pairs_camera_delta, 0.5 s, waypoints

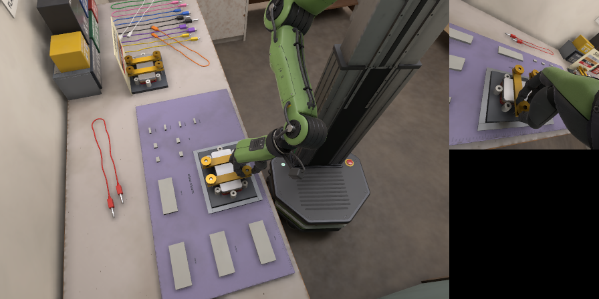R 61 58 730, 1 52 85, -97 -19 12, 14, tips 9 31 123, 26 57 125, 4 64 125, -10 43 56. Base. Camera 728, 1 -51 -86

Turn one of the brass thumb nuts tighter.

position x=-2 y=+0 z=+1 grip=-14 thumb thumb_x=+12 thumb_y=+37 thumb_z=-17 index index_x=-7 index_y=-21 index_z=-9 middle middle_x=+1 middle_y=-22 middle_z=-10 ring ring_x=+0 ring_y=+0 ring_z=+0
